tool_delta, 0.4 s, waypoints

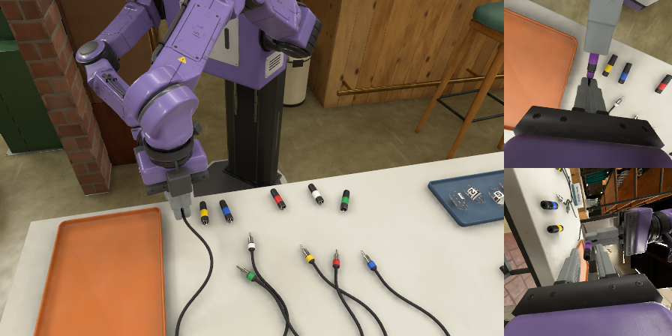R -143 463 460, 40 0 -92, 0 -100 0, 32. L -114 456 395, 0 100 1, 92 0 38, 4. Camera 524, 1 67 74, 100 -1 0

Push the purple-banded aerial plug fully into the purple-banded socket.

R513500486500499501500 L486500504500500500496
